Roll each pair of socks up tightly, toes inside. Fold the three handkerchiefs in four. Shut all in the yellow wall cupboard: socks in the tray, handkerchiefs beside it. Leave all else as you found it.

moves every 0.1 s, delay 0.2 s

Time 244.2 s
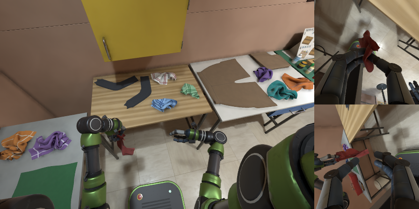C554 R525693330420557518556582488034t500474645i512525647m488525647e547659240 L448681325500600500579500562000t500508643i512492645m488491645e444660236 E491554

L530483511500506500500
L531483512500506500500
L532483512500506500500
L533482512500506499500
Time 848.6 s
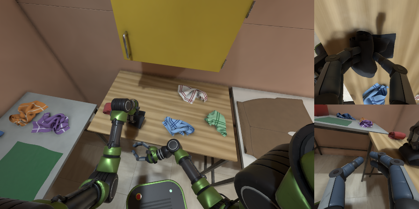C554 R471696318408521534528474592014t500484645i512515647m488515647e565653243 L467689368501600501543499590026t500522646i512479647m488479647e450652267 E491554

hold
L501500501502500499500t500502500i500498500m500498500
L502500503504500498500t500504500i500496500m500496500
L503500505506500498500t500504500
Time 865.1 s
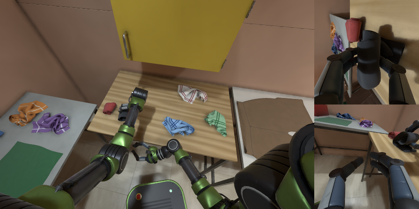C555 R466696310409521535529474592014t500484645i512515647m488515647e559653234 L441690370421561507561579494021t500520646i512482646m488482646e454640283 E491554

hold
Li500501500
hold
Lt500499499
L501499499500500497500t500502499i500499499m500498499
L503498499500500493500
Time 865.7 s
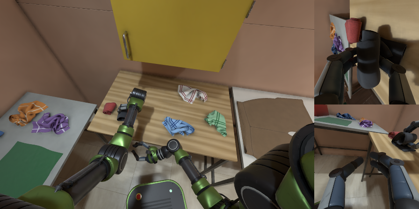C555 R466696310409521535529474592014t500484645i512515647m488515647e559653234 L440690370421561508561579494022t500520646i512481647m488481647e453640283 E491554

L505498499499500488500t500505500i500496500m500495500
L506497499499500486500t500504500i500496500
L506498499498500484500t500506500i500495500m500495500
L506498498498500484500t500505500
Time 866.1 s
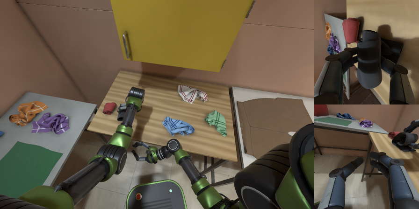C555 R466696310409521535529474592014t500484645i512515647m488515647e559653234 L441690370427568507568573493028t500523645i512478646m488478646e452640283 E491554

L506498499499500485500t500502500m500498500
L506497499499500488500
L506498498499500491500t500501500i500497500m500497500
L507498498499500492500
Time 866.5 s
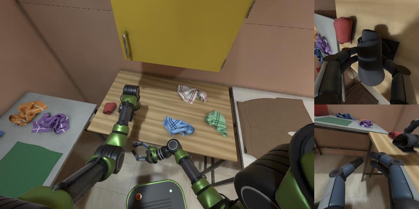C555 R466696310409521535529474592014t500484645i512515647m488515647e559653234 L444690370440580506579560492037t500528645i512474646m488475646e450641283 E491554

L507498498499500493500
L507498499499500492500
L507498499499500492500t500503500i500497500m500497500
L506498499500500492500
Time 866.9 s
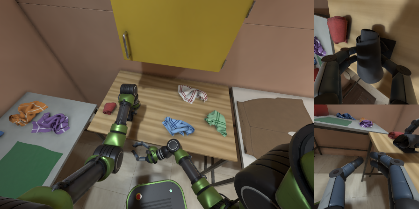C555 R466696310409521535529474592014t500484645i512515647m488515647e559653234 L446690370447585505584553491040t500529645i512472646m488472646e448641283 E491554

L506498498500500492500
L506497498499500491500
L506497498499500490500
L506497499499500490500
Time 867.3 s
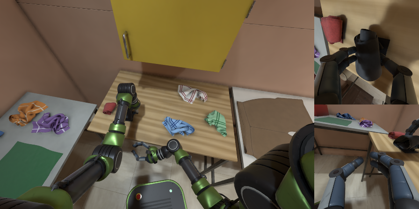C555 R466696310409521535529474592014t500484645i512515647m488515647e559653234 L449689370455589505589545491045t500532645i512469646m488469646e447641283 E491554

L506497499499500489500
L506497499499500489500
L506497498499500489500
L506497498499500489500
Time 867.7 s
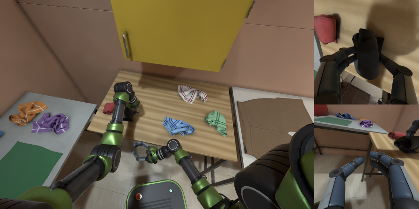C555 R466696310409521535529474592014t500484645i512515647m488515647e559653234 L451689370466594503594534490046t500532645i512469646m488469646e446641284 E491554

L505497498499500491500
hold
hold
hold
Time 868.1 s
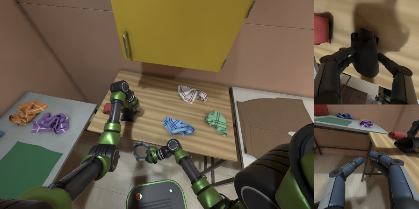C555 R466696310409521535529474592014t500484645i512515647m488515647e559653234 L453688369477597502597523490046t500532645i512469646m488469646e444640284 E491554

hold
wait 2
R503488497493502498500t500499500 L500491499
R506477496486504496500i500501500m500501500 L500483499
R509469494481506494500t500499500 L500475500
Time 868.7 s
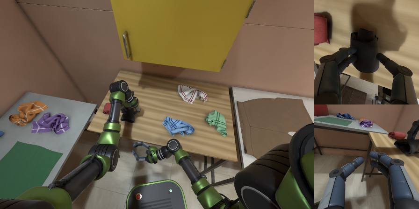C555 R466696310409521535529475592014t500484645i512515647m488515647e559653234 L453688369478598502597522490046t500532645i512469646m488469646e444640284 E491554

R510469494480507493500t500499500m500501500 L500473499
R510474497480508492500t500499500i500501500 L500476499
R509479500481509492500t500499500i500501500m500501500 L500481499500499499500
R509485503481510492500t500499500 L500487499501496498500
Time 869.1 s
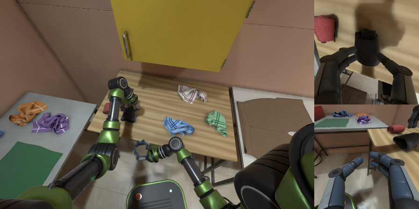C555 R469687309413534535534492594016t500483645i512516647m488516647e561652230 L453680369478598502597522490046t500532645i512469646m488469646e444640285 E491554

R509488504482510491500t500499500i500501500m500501500 L500491498502493497500t500499500i500501500m500501500
R510490505482510491500t500499500m500501500 L499494496503491497500t500500501m500501500
R511491504482511490500t500499500i500501500m500501500 L499495495504490496500t500500501
R512493504483511490500i500501500 L500496494504489496500
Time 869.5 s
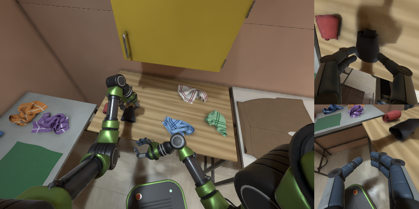C555 R472682310421550535544508589018t500482645i512517647m488517647e561651228 L453676369480598502598520495045t500532645i512469646m488470646e444640285 E491554

R513494504483512490500t500499500i500501500m500501500 L500496493504489496500t500499499
R513495504484512490500i500501500 L501496491504489496500t500499499i500501500
R514496504484513490500t500499500i500501500m500502500 L500496490505489496500t500498499
R515497505485513489500t500499500i500501500 L500497488505489496500t500499500i500501500m500501500
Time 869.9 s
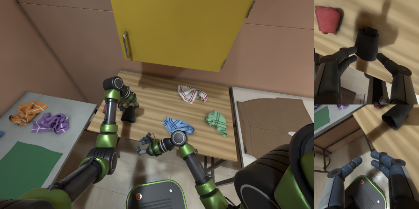C555 R476681311432566533557519580020t500481646i512518647m488518647e560652229 L453675367484599504599515507044t500531646i512470646m488470646e443642281 E491554

R515497505485514489500t500499500i500501500 L500497487505489496500
R516498506486515489500t500499500i500501500 L501497485504489496500t500497500i500503500m500503500
R516498507486515490500t500499500i500501500m500501500 L501497484504489496500t500501500i500500501m500500501
R516499508487516490500t500499500i500501500 L501497483504489496500t500497500i500503500m500503500
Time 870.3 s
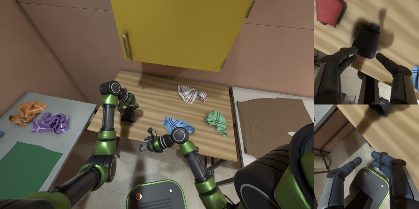C555 R482680313445579529571525566022t500480646i512519647m488519647e560652230 L453674364488599508597510521042t500530645i512471646m488471646e442645275 E491554

R516499508488517490500t500499500i500502500 L501498482504489495500t500499500i500501500m500501500
R517499509489518490500i500501500 L501498481504490495500
R517499510489518491500t500499500i500501500m500501500 L501498481504490496500
R517498511490519492500 L501498480504490496500
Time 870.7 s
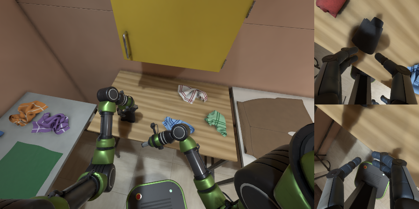C555 R487680316460588525584524548025t500479646i512520647m488520647e558653233 L454673359492599511594504533038t500528645i512473647m488473647e442649267 E491554

R516498512490519492500t500499500i500501500m500502500 L501499480504490497500i500501500m500501500
R516499513491520492500t500499500 L501499479504490496500
R515499514492520493500t500499500i500501500 L501499479504491497500
R514499515493521494500t500499500 L501499479503491496500
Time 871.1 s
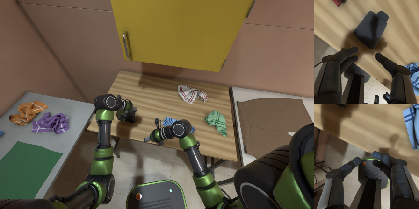C555 R493680320473594521594521526027t500478646i512521647m488521647e557653235 L454673353495599515590498544038t500528645i512473647m488473647e441652258 E491554

R514498516494521494500t500499500i500501500 L502499479503492497500i500501500
R513498518495522495500t500499500 L502500480503492497500t500499500
R513497519496522496500t500499500i500502500m500501500 L501500481503493497500
R512497520497523497500 L501500487502495498500
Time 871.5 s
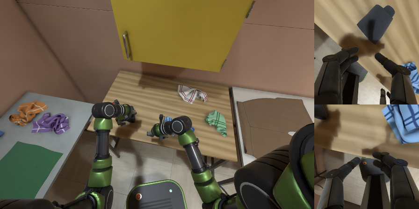C554 R503680333485597517599515503029t500477646i512522647m488522647e561654248 L460673354497598518584493553037t500528645i512474647m488473647e447654256 E491554

R511497521497523498500t500499500m500502500
R511496523498523498500
R510495524499523499500t500499500i500501500
R510494525501523500500
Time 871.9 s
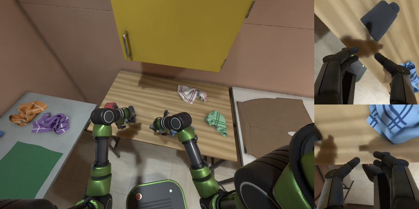C554 R507679340492598516596511476031t500476646i512524647m488523647e560655251 L460673350498598520581490558036t500527645i512474647m488473647e447655249 E491554

R509493526502523501500t500499500m500501500
R508492527503523502500
R507491527503521503500
R505493519502515502500
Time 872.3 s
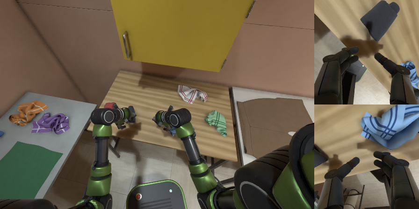C555 R506677340497598517586511451033t500475646i512524647m488524647e552655246 L455673342498598520582490557036t500527645i512474647m488473647e441654241 E491554

R503496510
R501498503501503500500
hold
hold
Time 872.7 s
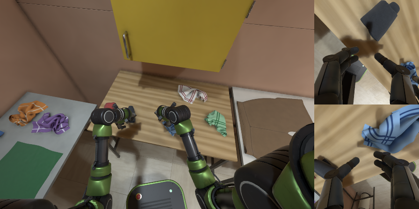C555 R507675347498598520577514438033t500474646i512524647m488525647e551655250 L455673342498598520582490557036t500527645i512474647m488473647e441654241 E491554

hold
R500497499 L500497499
R500491499e500491500 L500490499e500491500
R500481499e500482500 L500481499e500482500
R500472499e500474501 L500472499e500474501
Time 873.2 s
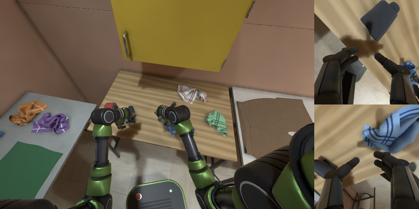C554 R512676355498598520577515438033t500474646i512524647m488525647e557655259 L460673350498598520581490558036t500527645i512474647m488473647e447655249 E491554

R500468499e499472502 L500468499e500472502
R500468499e499472502 L500469499e500472502
R500474499e500472500 L500474499e500472500
R500483499e501478498 L500483499e500478498
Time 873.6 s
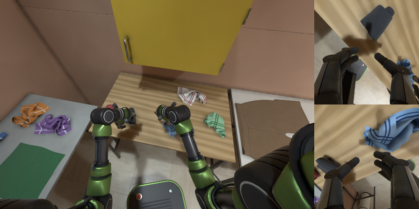C555 R509677346498598520577515437033t500474646i512524647m488525647e552658249 L457675341498598520582490557036t500527645i512474647m488473647e443657241 E491554

hold
hold
hold
hold
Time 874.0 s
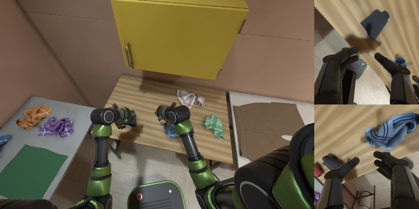C555 R509682342498598520575515436033t500474646i512524647m488525647e551662244 L457680339499598520583490555036t500527645i512474647m488473647e441661238 E491554

B500501498
B500506489
B501514473
R499499499 B502522456
B503528443
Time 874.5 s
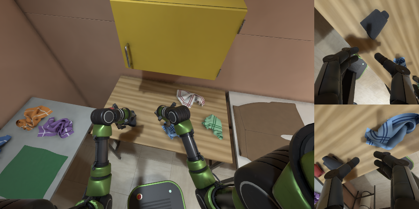C555 R510683342498598520575515435033t500474646i512524647m488525647e550662244 L457680339499598520583490554036t500527645i512474647m488473647e441662239 E491554

B504533434
B504535431
B504533432
B503530439
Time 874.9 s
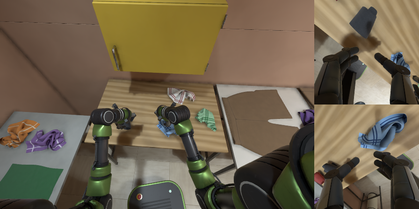C554 R509677350498598520576515436033t500474646i512524647m488525647e551656252 L457674346499598520583490555036t500527645i512474647m488473647e442656246 E491554

B502525449
B501517464
B501508481
hold
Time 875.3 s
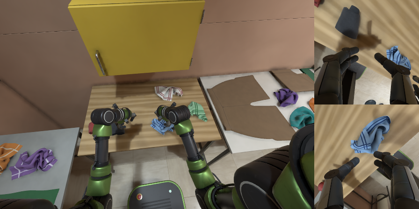C554 R509679348498598520577514437033t500474646i512524647m488525647e553658250 L457676343498598520582490556036t500527645i512474647m488473647e444658243 E491554

hold
hold
hold
hold
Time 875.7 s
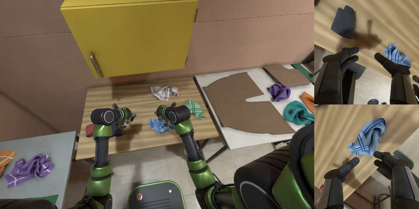C554 R508680346498598520577515438033t500474646i512524647m488525647e552659248 L456678341498598520582490557036t500527645i512474647m488473647e442659240 E491554

hold
hold
hold
R500507502500496503500
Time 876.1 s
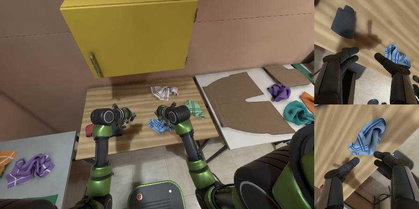C554 R507680346498598520577515438033t500474646i512524647m488525647e551659249 L455678341498598520582490557036t500527645i512474647m488473647e442659240 E491554

R500514505500492505500t500499500i500501500
R500522508500487508500
R500526510500485509500
R499528511499484511500
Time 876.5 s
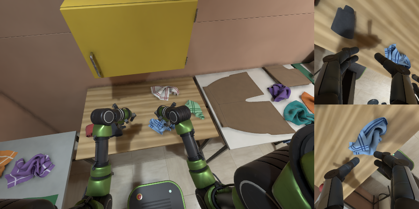C554 R507682346495598520579516441034t500474646i512525647m488525647e551659248 L455678341498598520582490557036t500527645i512474647m488473647e442659240 E491554

R499529511499483511500m500501499
R499529511500483511500
R499528510500484511500
R499526510500485510500
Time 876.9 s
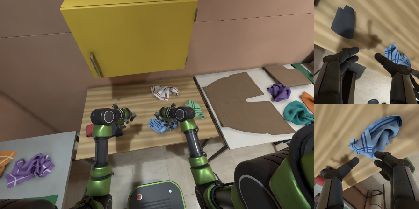C554 R506691350481597517586525455035t500473646i512525647m488525647e551659250 L455678341498598520582490557036t500527645i512474647m488473647e442659240 E491554

R499522509500487509500
R500515506500491506500
hold
hold
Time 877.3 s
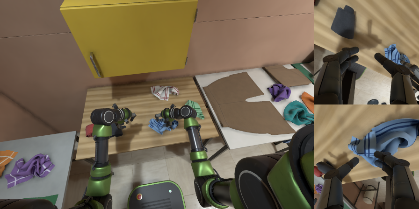C554 R506700353467594512589535471035t500473646i512525647m488526646e550659256 L455678341498598520582490557036t500527645i512474647m488473647e442659240 E491554

hold
hold
R500503499
R500507499t500498499i500502499m500502500
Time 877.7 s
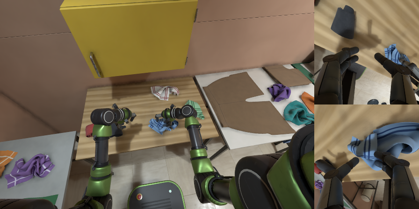C554 R507698361464593510589537475035t500473646i512525647m488526646e552655265 L456674347498598520581490558036t500527645i512474647m488473647e444655246 E491554

R500510499
R500510499t500498500
R500510499i500501500
R500510498t500498500i500502500m500502500
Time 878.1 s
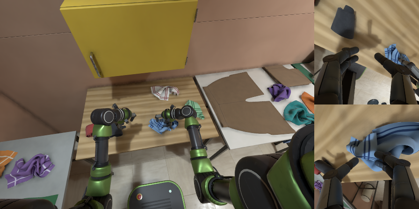C554 R506704354464593510589537474038t500472645i512526646m488527646e550659258 L455678341498598520582490557036t500527645i512474647m488473647e442659240 E491554

R500510498
R500509498t500499500m500501500
R500506499
hold
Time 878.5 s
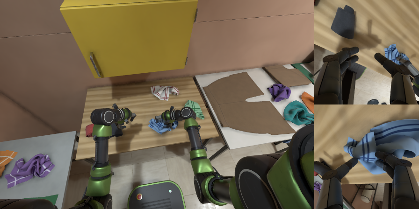C554 R506708354464593510589537474041t500470645i512528646m488529646e550659258 L455678341498598520582490557036t500527645i512474647m488473647e442659240 E491554

hold
hold
R499501499500499498500
R498503499499499495500
R498504499498499493500
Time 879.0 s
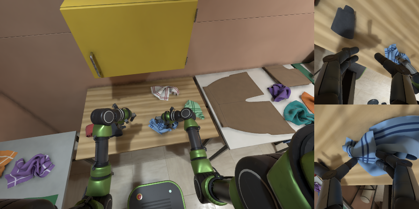C554 R506709354464593510589537474042t500470645i512529646m488529646e550659258 L455678341498598520582490557036t500527645i512474647m488473647e442659240 E491554

R498504499498499492500t500499500i500502500m500502500
R498505499498498492500
R498505499498498492500
R498505499498498492500t500499500
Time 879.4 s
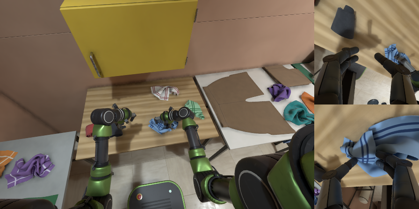C554 R505711354470595508592531475042t500470645i512529646m488529646e550659259 L455678341498598520582490557036t500527645i512474647m488473647e442659240 E491554

R499504499498499492500
R499503499
hold
hold
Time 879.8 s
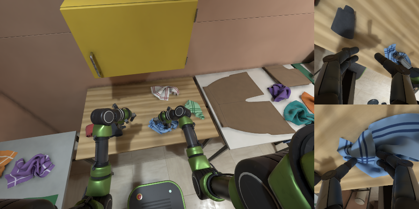C554 R505712354479598506595522476045t500469645i512530646m488531646e549659261 L455678341498598520582490557036t500527645i512474647m488473647e442659240 E491554

hold
Rt500505499i500497500m500496500
Rt500510498i500493499m500493499
Rt500514497i500490498m500490498
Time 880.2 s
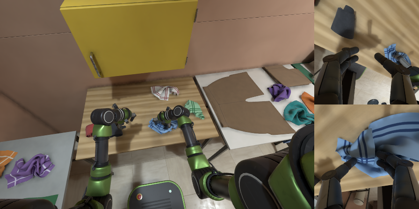C554 R505713354481598505595519476045t500469645i512530646m488531646e549659262 L455678341498598520582490557036t500527645i512474647m488473647e442659240 E491554

Rt500512497i500490498m500490498
R499499499i500493499
Rt500503500
Rt500500502i500498501m500498501
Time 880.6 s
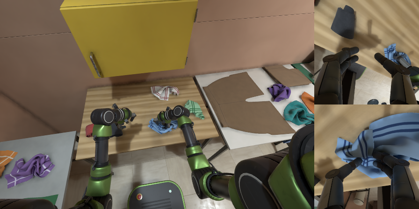C554 R506709360481598505595519477021t500483642i512520645m488520645e550655269 L456674347498598520581490558036t500527645i512474647m488473647e444655246 E491554

R499499500t500498502i500500501m500500501
Rt500500501i500499501m500499501
hold
R499500499t500499500
Rt500502500i500497500m500497500
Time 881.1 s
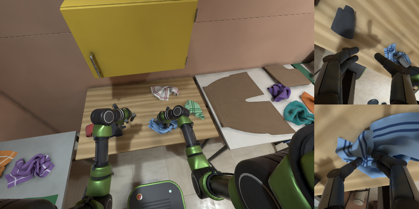C554 R504713354481598505595519476018t500483644i512518645m488518645e548659262 L455678341498598520582490557036t500527645i512474647m488473647e442659240 E491554

Rm500498500
R499499499
hold
hold
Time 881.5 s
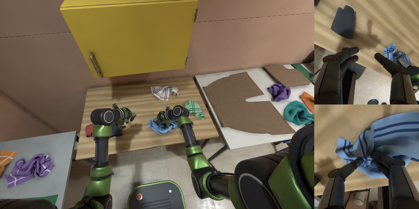C554 R504713354481598505595519476013t500485644i512515646m488516646e548659262 L455678341498598520582490557036t500527645i512474647m488473647e442659240 E491554

Rt500499501i500501501
Rt500498501m500501500
Rm500501501
hold
Rt500502499i500498499m500498500
Rt500505499i500496499m500496499
Rt500509497i500493497m500493497
Rt500513495i500490496m500490496
Ri500491497m500490497
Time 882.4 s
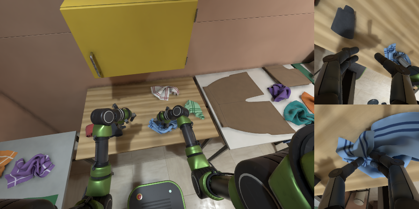C554 R504713354481598505595519476010t500487644i512514646m488514646e548658262 L455678341498598520582490557036t500527645i512474647m488473647e442659240 E491554

Rt500508497i500493498
Rm500495499
Rt500506498i500494499m500495499
Ri500494498
Rt500507497i500493498m500494498
Rt500508497
Rm500494498
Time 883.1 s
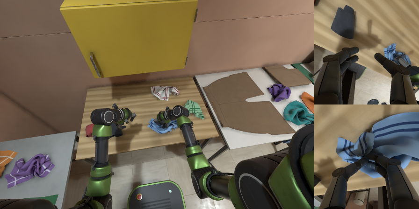C554 R504713354481598505595519476000t500495642i512507645m488506644e548658262 L455678341498598520582490557036t500527645i512474647m488473647e442659240 E491554

Ri500493497
Rt500508496i500492497m500493497
Rt500509496m500493497
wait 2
R501495500500500499500i500491497m500493497
R502490501501500498500
R502484502
R502482503502500497500i500491496
R503480504502500497500m500492497
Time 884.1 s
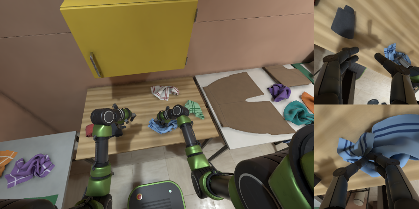C554 R505707361482598505596518477000t500495643i512507645m488506644e550654269 L456674347498598520581490558036t500527645i512474647m488473647e444655246 E491554

R503480504502500497500
R503479504502500497500
R503479503502500497500t500510495
R502479503502500497500
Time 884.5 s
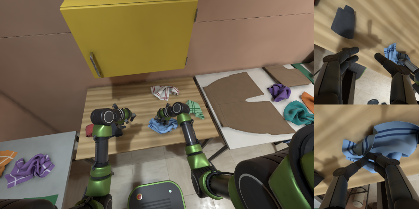C554 R505705356485599508596516476000t500495643i512506645m488506645e548658263 L455678341498598520582490557036t500527645i512474647m488473647e442659240 E491554

R502480503502500497500
R502481503502500497500
R503484502
R502489501
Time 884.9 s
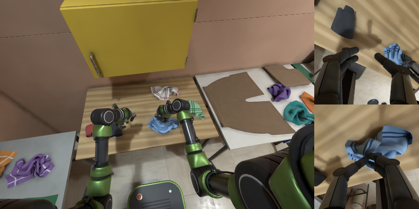C554 R506698357489599510596513477000t500495643i512506645m488505645e548658264 L455678341498598520582490557036t500527645i512474647m488473647e442659240 E491554

R501494500500500499500
hold
hold
hold
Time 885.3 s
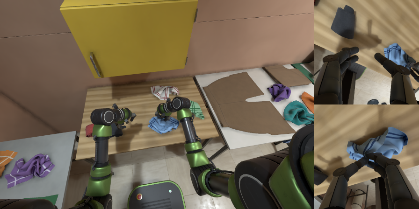C554 R508691364490599511597512477000t500495643i512506645m488505645e549654272 L456674347498598520581490558036t500527645i512474647m488473647e444655246 E491554

hold
R506495504502500500500 L506504501499497500500
R512491509503499500500 L513508504498494499500i500501500m500501500
R518487514504498500500 L519513507497491499500
R520487516504498499500 L522515509497490498500
